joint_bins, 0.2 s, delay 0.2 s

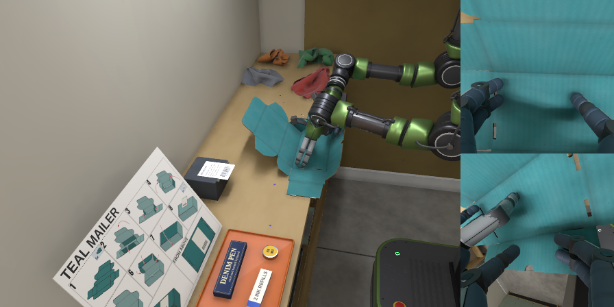R joints -1 -3 99 65 -81 109, 467 -55 923, 1 45 -89, -29 -85 -44, 45, tips 0 -32 146, 12 30 147, -12 31 147. L joints -16 5 91 35 -73 93, 542 37 881, 30 2 -95, -5 -100 -3, 88, tips 0 53 145, 12 -52 147, -12 -52 146. Torso joints 725. Base. Camera 388 1133 1674, 30 -76 -58, -95 -30 -10

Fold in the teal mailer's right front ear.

131 130 139 127 120 138 187 128 114 128 128 141 128 128 146 126 128 128 128 128 128 128 149 128 128 128 128 128 128 128 128 128 128 128 128 128
